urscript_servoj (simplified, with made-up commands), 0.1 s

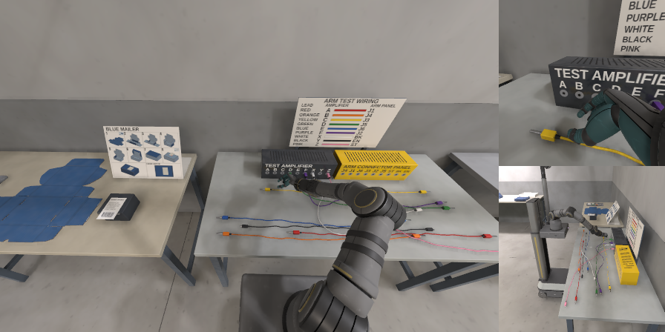R joints 41 67 36 87 -105 -18 101, 618 17 52, 11 70 -71, 99 -15 1, 14, tips 12 20 105, 13 58 106, 5 36 62. Torso joints 585. Base. Camera 22 160 761, 71 2 -70, 3 -100 0
servoj([0.7120, 1.1628, 0.6249, 1.5155, -1.8373, -0.3167, 1.7674])
rq_move(210)
set_thumb([0.012, 0.020, 0.105])
set_index([0.013, 0.058, 0.106])
set_middle([0.005, 0.036, 0.062])
set_torso([0.585])
set_base([0.000, 0.000, 0.0000])

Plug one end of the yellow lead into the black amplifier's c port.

servoj([0.6318, 1.1736, 0.5326, 1.4412, -1.9694, -0.4367, 1.8936])
set_thumb([0.012, 0.021, 0.105])
set_index([0.013, 0.057, 0.106])
set_base([0.000, 0.000, 0.0002])
